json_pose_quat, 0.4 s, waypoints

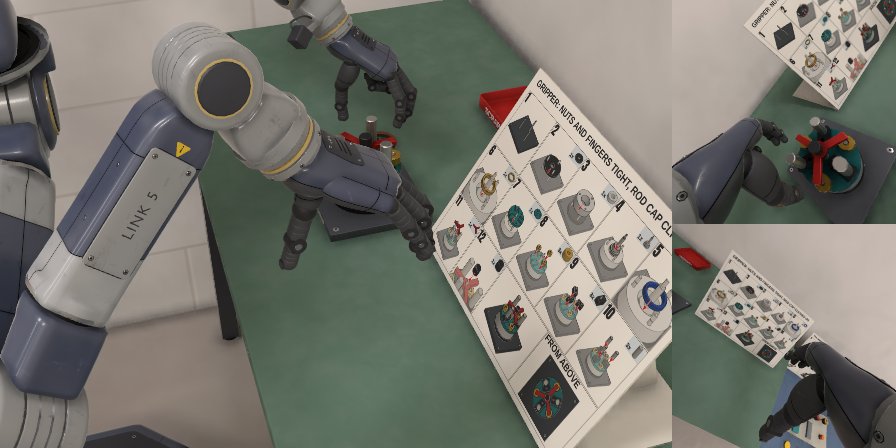R 375 -380 327, 0 0 -100, 100 0 0, 96, tips 15 -12 123, 21 106 124, 4 106 125, -13 107 122, -28 104 102. L 558 124 125, 0 -1 -100, -90 44 0, 71, tips 15 -5 125, 23 -88 126, 6 -93 125, -10 -40 66, -22 -39 60. Base. Camera 199 -973 865, 20 74 -64, 96 -28 -2
{"right": {"position": [0.375, -0.380, 0.327], "rotation": [0.001, -0.707, -0.707, 0.000], "gripper": 0.096, "thumb": [0.015, -0.012, 0.123], "index": [0.021, 0.106, 0.124], "middle": [0.004, 0.106, 0.125], "ring": [-0.013, 0.107, 0.122], "little": [-0.028, 0.104, 0.102]}, "left": {"position": [0.558, 0.124, 0.125], "rotation": [0.002, 0.531, -0.847, 0.002], "gripper": 0.071, "thumb": [0.015, -0.005, 0.125], "index": [0.023, -0.088, 0.126], "middle": [0.006, -0.093, 0.125], "ring": [-0.010, -0.040, 0.066], "little": [-0.022, -0.039, 0.060]}, "base": [0.000, 0.000, 0.000]}

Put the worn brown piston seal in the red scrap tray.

{"right": {"rotation": [0.000, -0.707, -0.707, 0.000]}, "left": {"position": [0.596, 0.186, 0.055], "rotation": [-0.004, 0.578, -0.816, 0.007], "gripper": 0.059, "thumb": [0.015, -0.013, 0.124], "index": [0.023, -0.084, 0.126], "middle": [0.006, -0.086, 0.125], "ring": [-0.010, -0.040, 0.065], "little": [-0.021, -0.039, 0.058]}}
